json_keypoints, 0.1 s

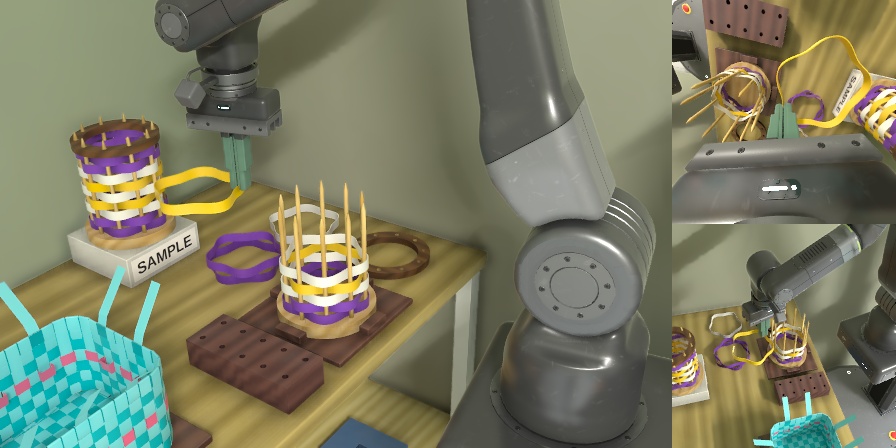R 510 -63 201, 1 0 -100, 99 13 1, 0. Camera -23 680 613, 41 -78 -47, -89 -45 -4
{"arm": {"points": [509.5, -62.5, 320.9, 500.5, -64.0, 200.8, 520.3, -61.4, 201.0]}}

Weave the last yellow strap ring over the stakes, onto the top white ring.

{"arm": {"points": [463.1, -79.1, 336.9, 452.8, -80.1, 216.9, 472.7, -77.8, 216.9]}}
